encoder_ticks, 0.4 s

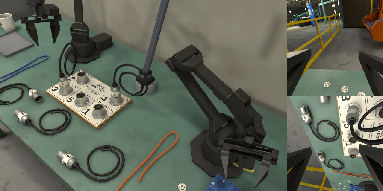R joints 34 -16 100 9 74 -60, 328 -248 280, 22 34 -91, -97 -3 -24, 66. L joints -90 -57 166 94 68 59, 249 609 230, 93 37 -6, 35 -91 -21, 66. Camera 633 660 794, -50 -53 -68, -73 68 1
2440,1861,3187,2154,2894,1360,66,1024,1396,3940,3116,2825,2719,66

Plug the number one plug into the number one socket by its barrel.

2403,1952,3105,2202,3005,1575,66,1024,1396,3940,3116,2825,2719,66
